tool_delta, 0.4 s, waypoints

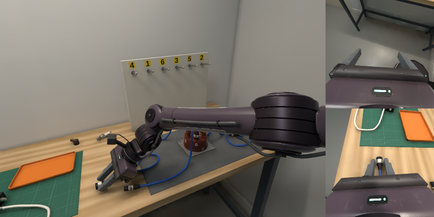R -215 407 370, -74 63 -21, -39 -16 91, 27. L -15 264 -281, -45 73 51, 79 7 61, 110. Camera 1246, -2 40 92, 100 6 0

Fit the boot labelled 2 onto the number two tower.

R500500500500500500476 L500500500500500500500
